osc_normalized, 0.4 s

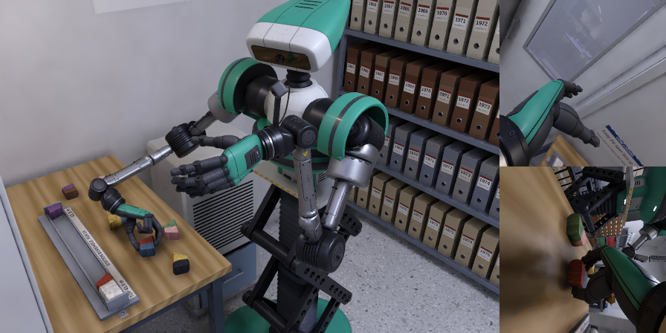R 427 -217 29, 20 60 -77, -90 43 10, 41, tips 16 18 124, 24 75 125, 6 74 125, -10 40 62, -21 39 56. L 492 173 519, 61 -78 -12, -78 -62 8, 96, tips 15 12 123, 21 -106 124, 4 -106 125, -13 -107 122, -28 -104 102. Base. Camera 878 802 924, -56 -66 -51, -76 65 -1

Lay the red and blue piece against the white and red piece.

[0.046, 0.007, 0.273, -0.004, -0.003, -0.229, 0.45, 0.000, 0.000, 0.000, 0.000, 0.000, 0.000, 0.000, 0.000, 0.000, 0.002, 0.005, -0.025, -0.004, 0.001, -0.017, 0.000, 0.000, 0.000, 0.000, 0.000, 0.000, -1.00, 0.000, 0.000, 0.000, 0.000, 0.000, 0.000, 0.000, 0.000, 0.000, 0.000, 0.000, 0.000, 0.000, 0.000, 0.000, 0.000, 0.000, 0.000]
